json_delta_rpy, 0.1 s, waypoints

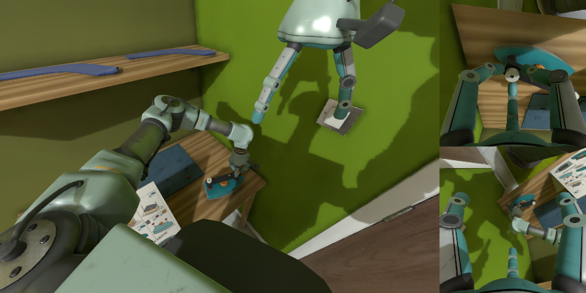R 383 25 586, 0 0 -100, 0 100 0, 142, tips 0 -82 147, 71 41 147, -71 41 147. L 534 139 119, 0 0 -100, -99 -15 0, 32, tips 0 24 146, 21 -12 147, -21 -12 146. Base. Camera 101 36 717, 65 30 -70, 42 -91 0

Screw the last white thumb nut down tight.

{"right": {"position": {"x": 0.2, "y": -0.6, "z": 0.0}, "rotation": {"roll": 0.1, "pitch": -0.1, "yaw": 0.0}}, "left": {"position": {"x": 0.5, "y": 0.8, "z": 0.3}, "rotation": {"roll": 0.1, "pitch": -0.1, "yaw": -0.3}, "grip": 0.18, "thumb": {"thumb_x": 0.0, "thumb_y": -3.9, "thumb_z": 0.0}, "index": {"index_x": -3.9, "index_y": 2.0, "index_z": 0.0}, "middle": {"middle_x": 3.0, "middle_y": 2.0, "middle_z": 0.0}}, "base": {"forward": 0.0, "left": 0.1, "turn_left": 0.0}}
